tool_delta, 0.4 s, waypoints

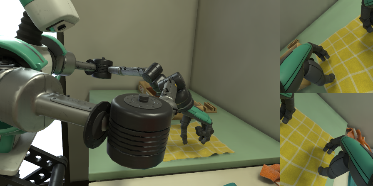R 194 337 680, -1 100 0, 97 1 26, 46, tips 15 16 125, 24 78 125, 6 77 125, -10 40 67, -21 39 60. L 158 337 835, 0 100 -1, -97 0 -26, 45, tips 15 -17 124, 23 -77 126, 6 -77 125, -10 -40 66, -22 -39 59. Base. Camera 377, 1 26 97, 100 -4 0

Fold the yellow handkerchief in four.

R500501509500500500500t500500500i500500500m500500500r500499499l500500500 L500501509500500500501t500500500i500501500m500500500r500500500l500500500 B500500500
